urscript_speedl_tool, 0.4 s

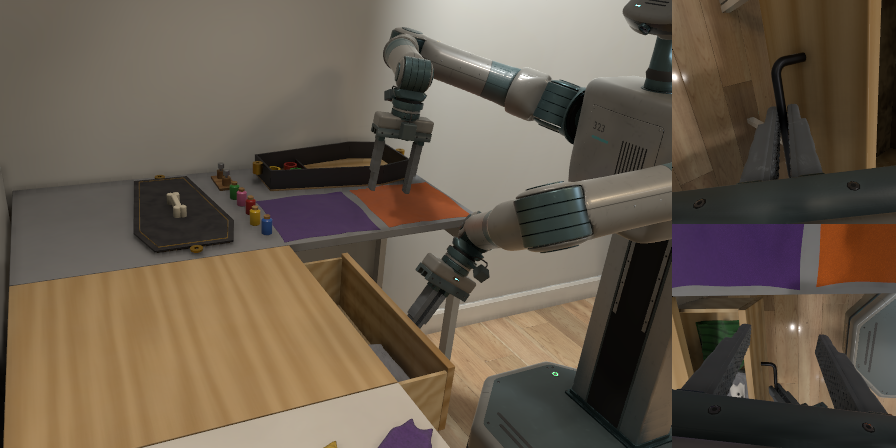R 154 531 1373, -12 99 -6, 96 13 23, 74. L 195 763 1128, -53 82 -23, -75 -58 -33, 10. Base. Camera 1423, 2 42 91, 100 -6 0

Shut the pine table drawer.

speedl(in_tool([0.000, 0.000, 0.000, 0.00, 0.00, 0.00]), a=5) # right
rq_move(108) # right
speedl(in_tool([0.000, 0.050, 0.037, 0.00, 0.00, 0.00]), a=5) # left
rq_move(255) # left
set_base([0.000, 0.000, 0.000])
